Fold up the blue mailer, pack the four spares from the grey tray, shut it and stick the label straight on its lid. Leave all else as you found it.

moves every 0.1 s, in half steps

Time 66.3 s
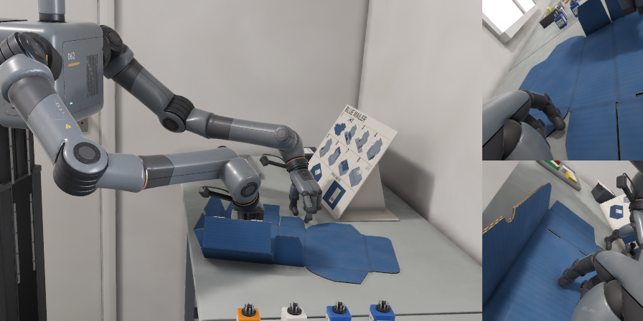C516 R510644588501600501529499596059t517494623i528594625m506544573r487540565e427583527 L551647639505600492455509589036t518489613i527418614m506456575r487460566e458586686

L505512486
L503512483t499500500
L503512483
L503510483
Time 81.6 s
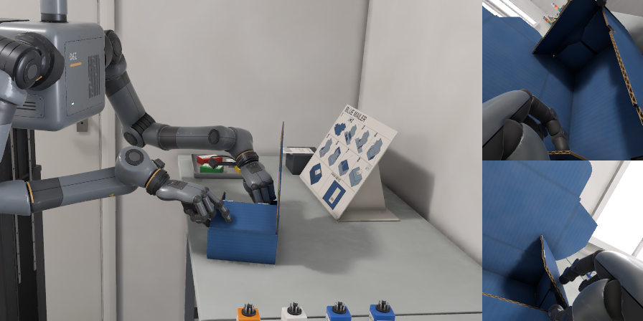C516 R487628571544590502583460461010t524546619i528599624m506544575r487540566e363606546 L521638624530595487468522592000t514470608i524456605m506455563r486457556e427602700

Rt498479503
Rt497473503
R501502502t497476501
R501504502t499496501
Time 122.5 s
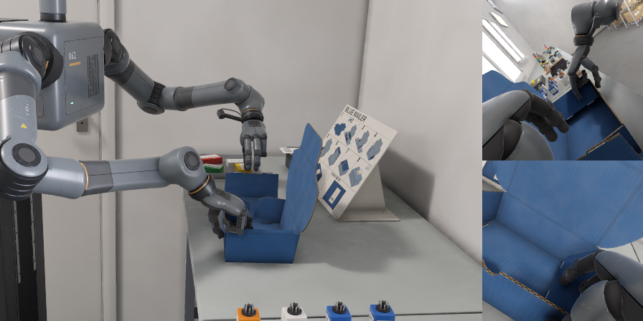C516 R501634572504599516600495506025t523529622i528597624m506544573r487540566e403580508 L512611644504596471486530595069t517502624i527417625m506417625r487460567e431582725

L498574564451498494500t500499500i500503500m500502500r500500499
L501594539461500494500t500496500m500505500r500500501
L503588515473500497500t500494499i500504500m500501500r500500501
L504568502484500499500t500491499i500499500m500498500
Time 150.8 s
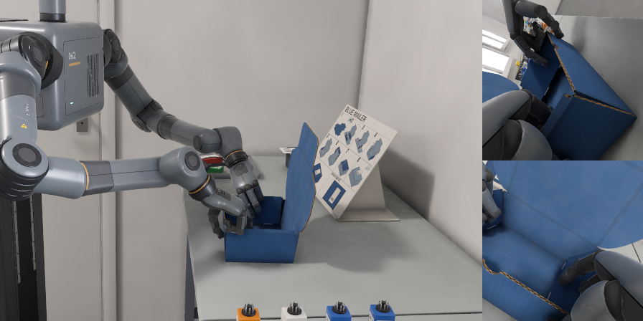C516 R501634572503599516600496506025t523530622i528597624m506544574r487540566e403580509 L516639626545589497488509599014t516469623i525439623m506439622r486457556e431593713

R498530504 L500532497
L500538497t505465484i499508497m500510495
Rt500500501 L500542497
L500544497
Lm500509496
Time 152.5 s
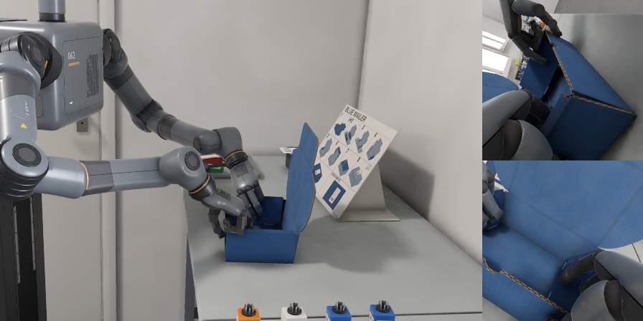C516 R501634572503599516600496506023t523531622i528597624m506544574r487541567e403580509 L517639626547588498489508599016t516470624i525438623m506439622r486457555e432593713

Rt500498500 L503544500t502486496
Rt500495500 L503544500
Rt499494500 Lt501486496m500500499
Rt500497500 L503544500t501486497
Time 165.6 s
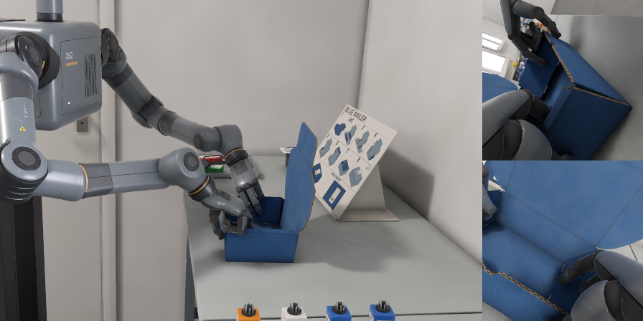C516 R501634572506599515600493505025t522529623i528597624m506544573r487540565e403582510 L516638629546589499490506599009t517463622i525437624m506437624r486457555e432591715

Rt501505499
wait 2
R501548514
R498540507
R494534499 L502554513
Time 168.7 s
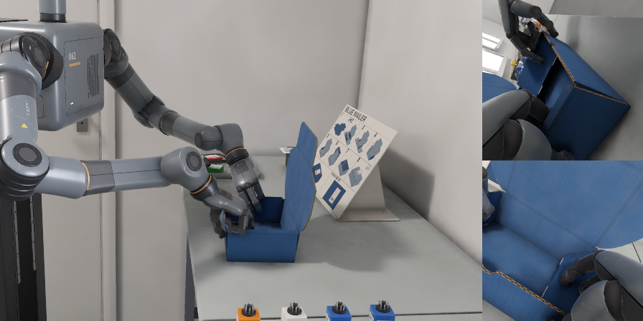C516 R502633571503599517600496508024t522530623i528597624m506544574r487540566e403579508 L516638630545589500490505599003t516459622i525439624m506438624r486456556e432590716

Rt497480499
Rt498483499i500501500
Rt500497500i500501500
Rt501505500i500500499
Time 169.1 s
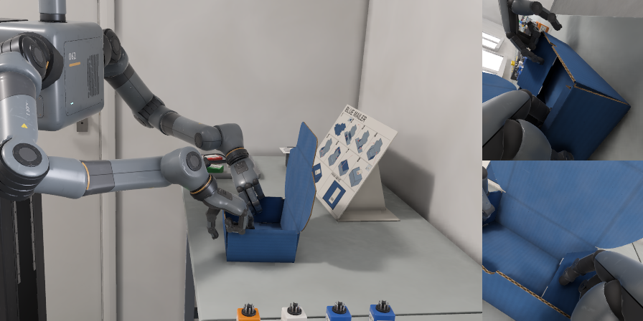C516 R502633571503599517600495508041t520514622i528598624m506544574r487540566e403579508 L516638630545589500490505599003t516459622i525439624m506438624r486456556e432590716

Rt501507501i500499500
hold
hold
Rt500501500
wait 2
R501514502
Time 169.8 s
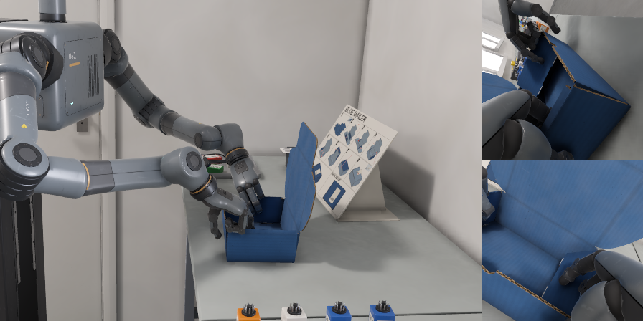C516 R502633571503599517600495508034t521520623i528597624m506544574r487540566e403579508 L516638630545589500490505599003t516459622i525439624m506438624r486456556e432590716

R501520502
R501522502
R501524502m500500501
R501526502
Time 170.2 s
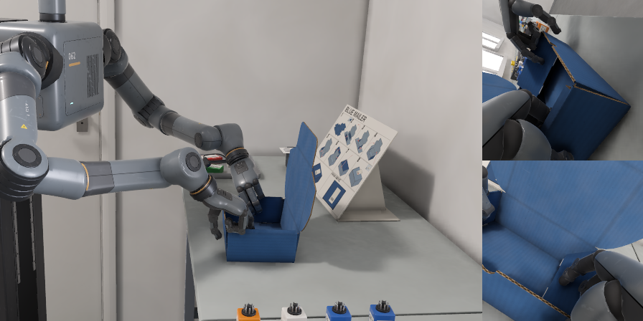C516 R502633571504599516600494508034t521520623i528597624m506544573r487540566e403580509 L516638630545589500490505599003t516459622i525439624m506438624r486456556e432590716

R500528500
hold
hold
R500528500 L503526510
L503532510
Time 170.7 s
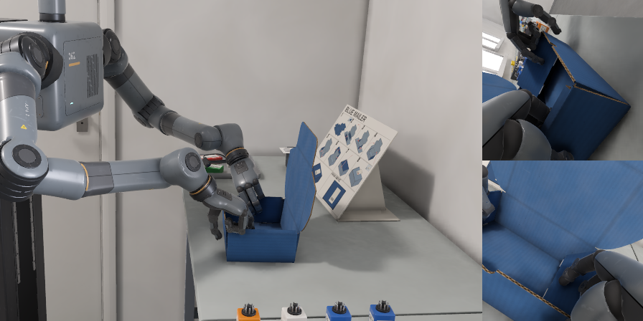C516 R502634571505599516600494508034t521520623i528597624m506544573r487540566e403580509 L516638630545589500490505599003t516459622i525440624m506438624r486456556e432590716

R500530500 L504538512
R500530500502500506500 L502544513
L502546513
L502548513
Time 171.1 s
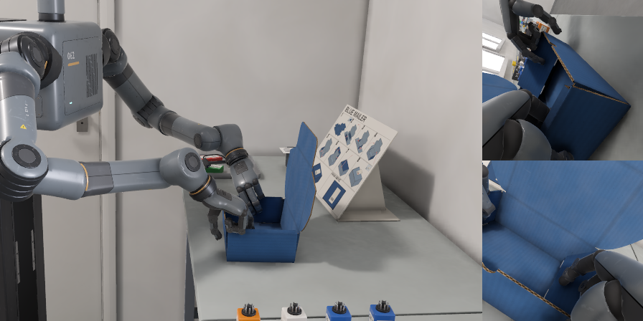C516 R502634572505599516599494508034t521520623i528597624m506544573r487540566e403580509 L516638630546589500490506599003t516459622i525440624m506439624r486456556e432590716

L502550513
L502552513
R503532500 L502552513502498509500
hold
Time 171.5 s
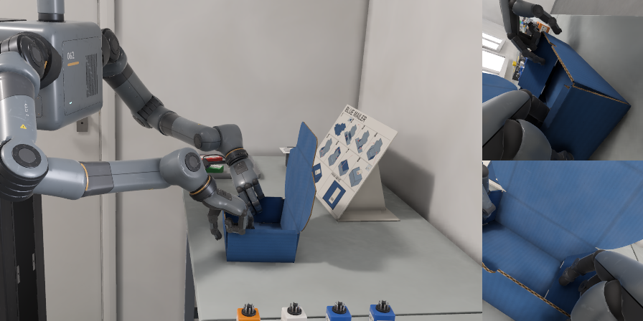C516 R502634572505599516599494508034t521520623i528597624m506544573r487540566e403580509 L516638630546589499490506599003t516459622i525440624m506439624r486456556e432590716

hold
Lt505474487i499512495m500513494
Lt504480492i499509497m500510496
Lt503485494i499507498m500508497
Lt502487495i500505498m500506497
Lt502489496i500504499m500505498
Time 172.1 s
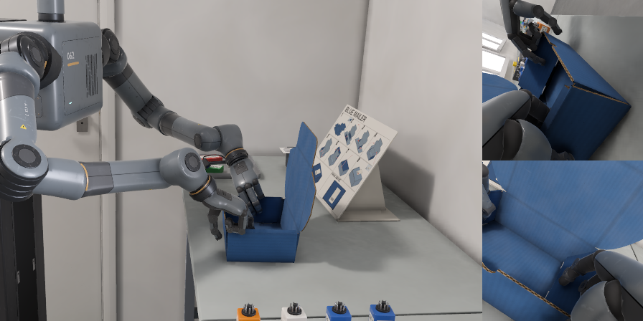C516 R502634572505599516599494508034t521520623i528597624m506544573r487540566e403580509 L516638629546589499490506599004t516460622i525440624m506439624r486457556e432591716

Lt502491497i500503499
Lt502492497m500504498
Lt502493498i500502500m500504499
L502554513m500503499
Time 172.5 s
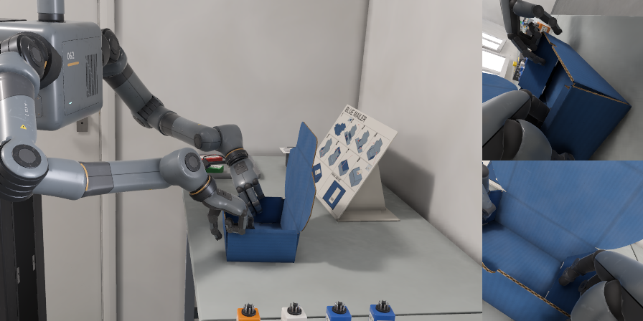C516 R502634572505599516599494508034t521520623i528597624m506544573r487540566e403580509 L516638629546589499490506599005t516461622i525440624m506439624r486457556e432591716

Lt501493498
Lt501493498
Lt501494498i500501499
hold
hold
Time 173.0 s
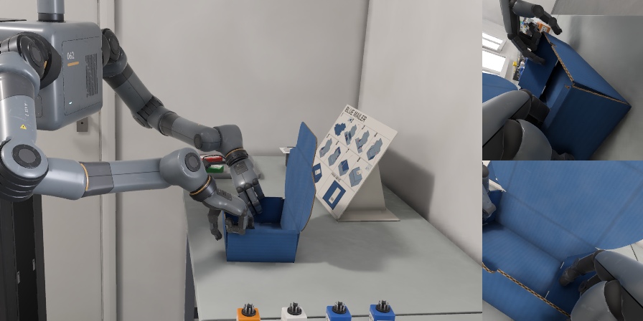C516 R502634572505599516599494508034t521520623i528597624m506544573r487540566e403580509 L516638629546589499490506599006t516461622i525439624m506439624r486457556e432591716

L501552512507498510500
L502552509510498510500
L502554506510498510500
L501552504510498510500
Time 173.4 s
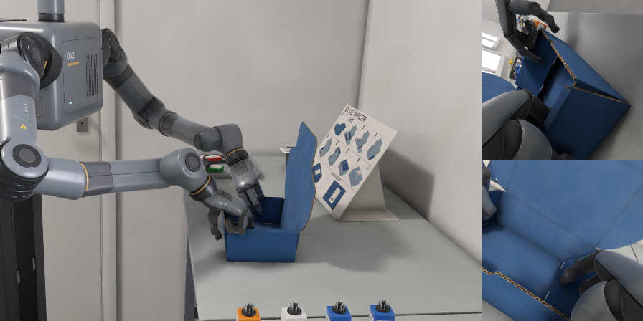C516 R502634572505599515599494508034t521520623i528597624m506544573r487540566e403580509 L516638629546589502490503599006t516461622i525439624m506439624r486457555e433591715

L502552503510500510500
R502532499 L501552502510500510500
hold
L501552504m500501500
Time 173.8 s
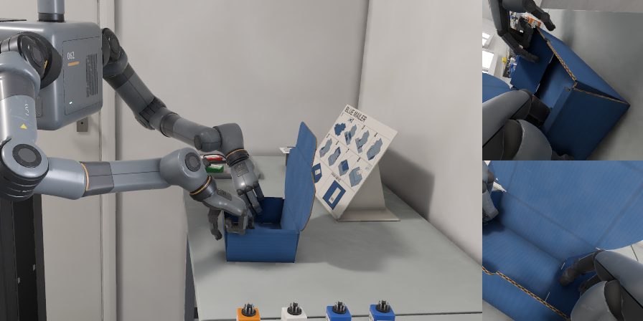C516 R502634572505599515599494508034t521520623i528597624m506544573r487540566e403580509 L516639629545589506490498599006t516463623i525440623m506440623r486458554e434591713

hold
R500532497
hold
hold
R502532499
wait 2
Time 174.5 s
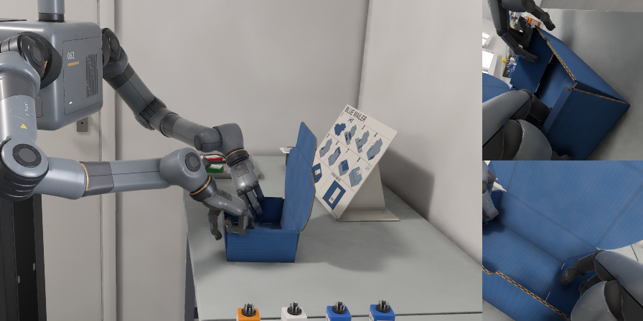C516 R502634572505599515599494508034t521520623i528597624m506544573r487541566e403580509 L516639629545589506490498599007t516463623i525440623m506440623r486458553e434591713

L502552506506498508500
L500554507507498510500
L500554507507500510500
L500554507507500510500
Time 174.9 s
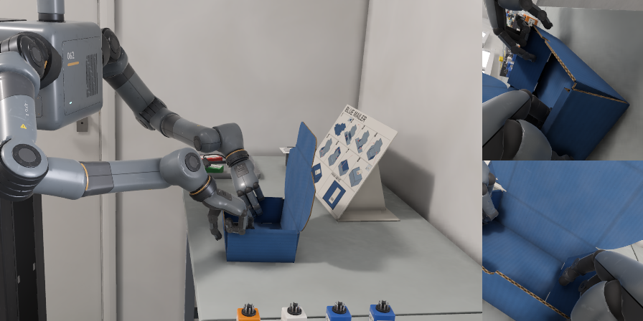C516 R502634572505599515599494508034t521520623i528597624m506544573r487541566e403580509 L517639629546589509490496599007t516463623i525440623m506440623r486458553e435591713

R502534499 L500556507507498510500
L502556509507498510500
hold
hold
hold
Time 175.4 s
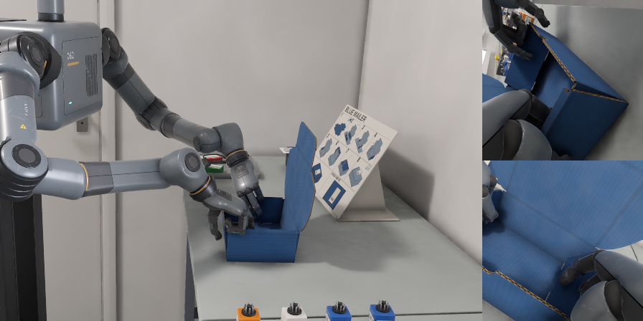C516 R502634572505599515599494508034t521520623i528597624m506544572r487541566e403581509 L517639629546588511489493599007t516463623i525440623m506440623r486458553e436591712

L500556510t502494499i500499501
Lt501495499m500499500
L500558510t501496499i500499500r500500505
L500558510t501496499i500499500r500500506
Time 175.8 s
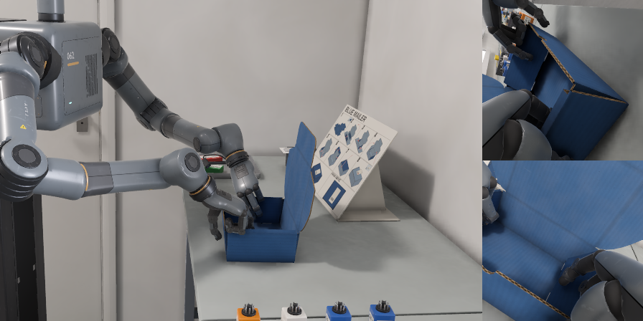C516 R502634572505599515599494508034t521520623i528597624m506544572r487541566e403581509 L516639628546588511489493599009t516465623i525439624m506440623r486458553e436591712

Lt501496499r500500507
Lr500501508
L501556512t502496499i500499500m500499500
Lr500501508
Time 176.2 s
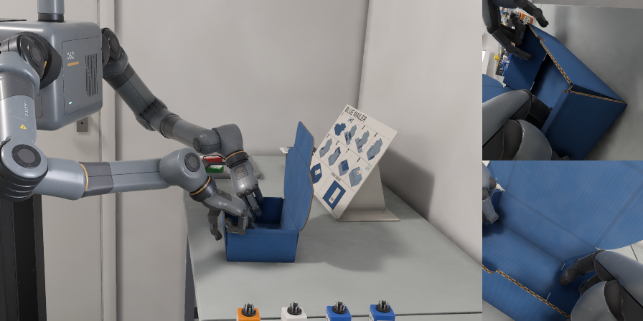C516 R502634572505599515599494508034t521520623i528597624m506544572r487541566e403581509 L516640628546588511489493599010t516465623i525438624m506439623r487459553e435592712

hold
L510508500501500502500t501496499r500500509
hold
Rm500500502 Lr500500505
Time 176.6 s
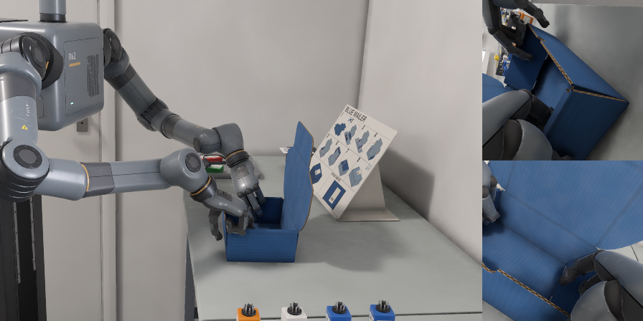C516 R502634572505599515600494507034t521520623i528597624m506544572r487540566e403581509 L517639628546588512489492599011t517465623i525438624m506438623r487459560e435592712

L507512500
hold
L507514500500500503500m500500501
L506518501
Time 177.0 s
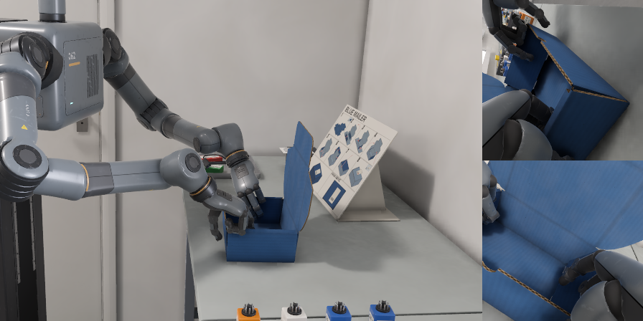C516 R502634572505599515600494507034t521520623i528597624m506544572r487540566e403581509 L517639628546588511489493599011t517465623i525438624m506438624r487459560e435592712

L503536508502498509500
L501552512502498513500
L500554513r500501504
hold
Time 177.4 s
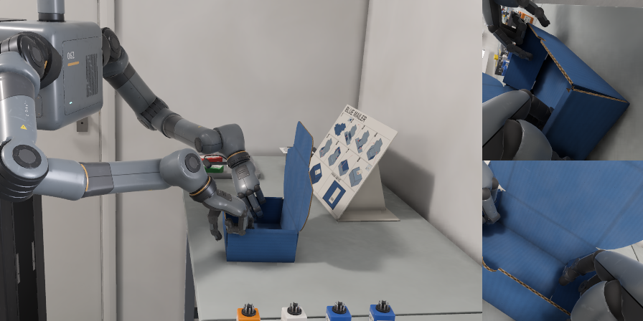C516 R502634572505599516599494508034t521520623i528597624m506544572r487541566e403581509 L517640628545589511489493599012t516466624i525438624m506438624r487458557e436591711

Lt501496499
hold
R500532497
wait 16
R502528499m500500502 L501540512t501494499i500501500
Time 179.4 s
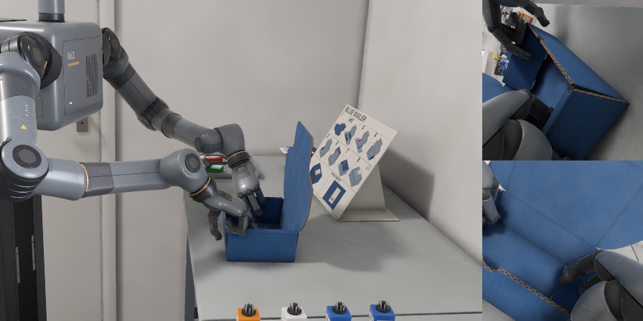C516 R502634572505599516599494508034t521520623i528597624m506544572r487541566e403581509 L517640628545589512490492599012t517466624i525438624m506438624r487458557e437591711

R500520497m500500501 L503530508502498506500t501487496i500504499m500504498r500501506
R498490494i500499500 L505522504500500503500t502479493i499508498m500508497r500501504
R494454489i500498500 L507514500497500502500t503476491i499509497m500509496r500500502
R497420480i500497500m500500499 L507512500t503476491r500500501
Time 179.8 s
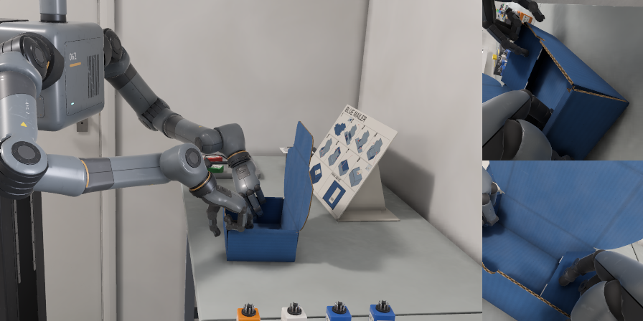C516 R501631571503599516600496508034t521520623i528597624m506544573r487541567e403578507 L517640628545589512490492599005t517465623i524443623m506443623r487458557e436591712

R499408471 L504512499r500500499
R500420473 L502512499
R500442480t500499500i500499500
R501470492t498490501i500497501m500500502
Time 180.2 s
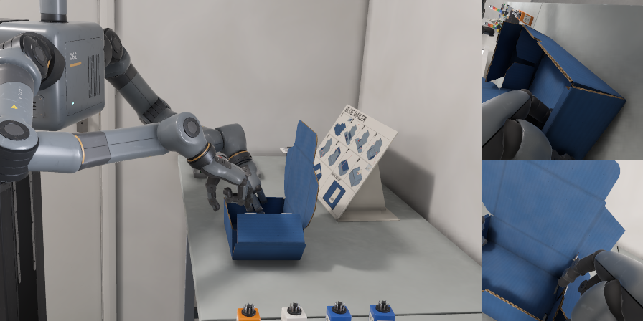C516 R500613566503599517600496508033t521520623i528594624m506544572r487541567e401568501 L518640628544589512490492599005t517464623i524443623m506443622r486457557e437591711

R503492498t497488501i500495501
Rt497490500i500495500m500499502
Rt498494500i500496500
L500510503
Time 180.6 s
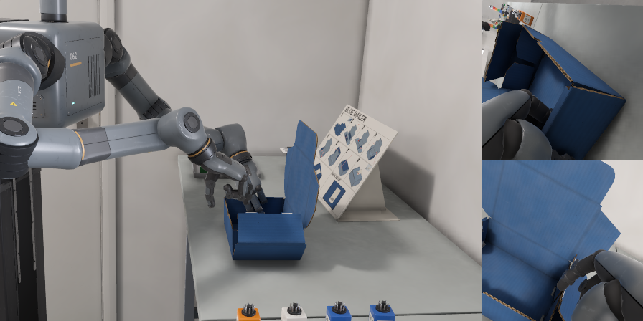C516 R500610565503599517600496508042t518507624i527588625m506544574r487541567e402567500 L518640628544589512490492599004t517464623i524443623m506443622r486457556e437591711

Rt499498500
hold
hold
R502504499
hold
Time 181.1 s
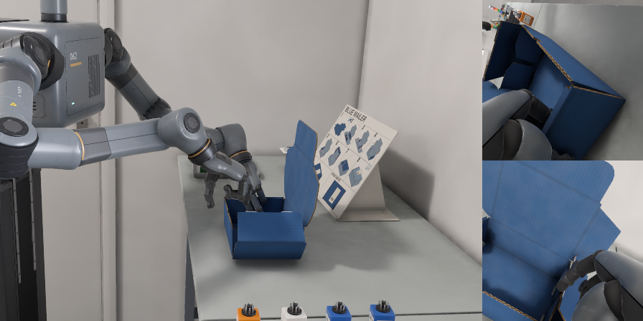C516 R500611565503599517600496508043t517506624i527587625m506544575r487541567e402567500 L518640628544589511490492599004t517463623i525442623m506443622r486457556e437591711

hold
L500510500
Ri500501500m500500501
Rt499495501i501506501m500501512
Rt500489500i501511500m500511531
Rt500485499i501515499m500539545
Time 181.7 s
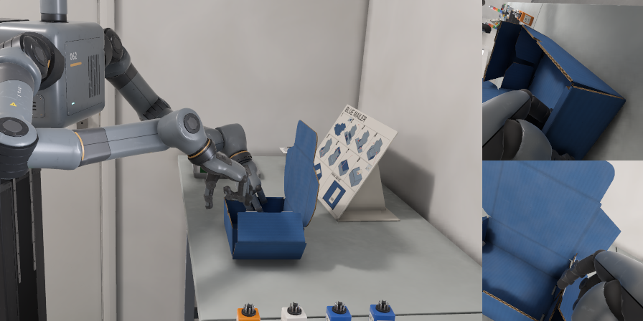C516 R500611565503599517600496508053t517500624i528594626m506545590r487541567e402567500 L518640628544589511490492599004t517464623i525442623m506443622r486457556e437591711

Rt500487498i501510499m500559535
Ri501507498m500544516
Rm500525501
Rm500511499
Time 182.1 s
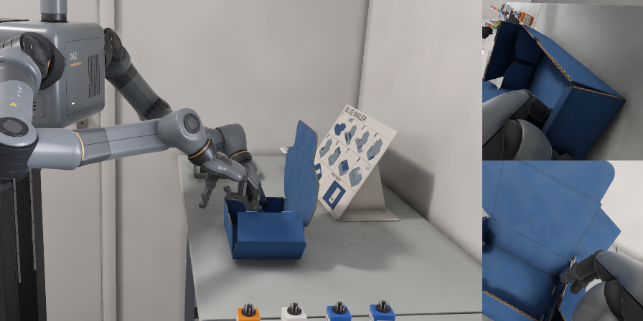C516 R500611565503599517600496508096t517488622i529603625m506600625r487541567e402567500 L518640628544589511490492599004t517463623i525442623m506443622r486457556e437591711

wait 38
Lt502477491m500504499
hold
hold
hold
hold
hold
hold
hold
hold
hold
hold
hold
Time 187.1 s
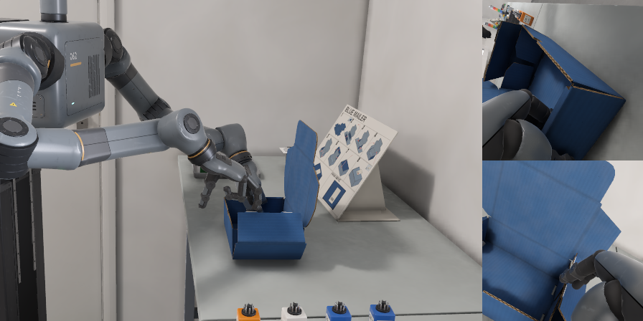C516 R500611565503599517600496508096t517487622i529602625m506607624r487541567e402567500 L518640628544589512490492599004t517463623i525442623m506443623r486457556e437591711

R501504484503480490500t500510502i500498500m500495500 L503512498507502502500
R499506471507460482500t500516502i499492500m500490500 L506512495511504504500
R497508462509452478500t500516501i499491499m500488500 L506512495508506504500
R499508461511452477500t500511500i499493499m500488500 L504512499502508503500
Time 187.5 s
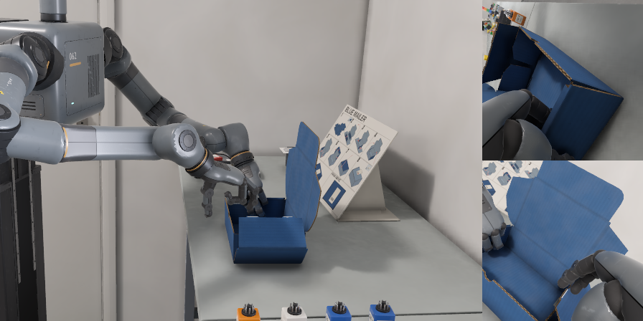C516 R499612559509597523592483536073t517504624i528592625m506596624r487541567e396560496 L519640627543589515493487599004t517463623i525442623m506443623r486457556e440590710

R501506464510458480500t500510499i499493499m500488500 L500512503501508502500
R502504466507466482500t500507500i499489500m500488500e498460491 L500512503500508500500
R503506468505466484500t500507500i499489500m500488500e497500500 L500512503500508503500t502479491i499508497m500505497
R502508469507462482500i500495500m500495500e492544509 L500512503500508503500
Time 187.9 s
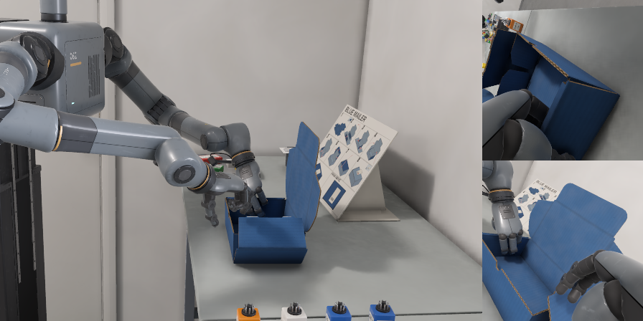C516 R499613552515594532575468558051t517513624i527580625m506581625r487541567e395552494 L519640627544589512499487599004t517462623i525441623m506443622r486457556e441589711

R499508468509458481500t500503500i500496500m500496500e495568516 L500512503501508502500
R498508467509456481500t500504500 L498512504501508502500
R499508466509452478500t500501500 L497512502500510503500
R502516466511452477500t500504500i500497500m500497500 L497512502500510503500
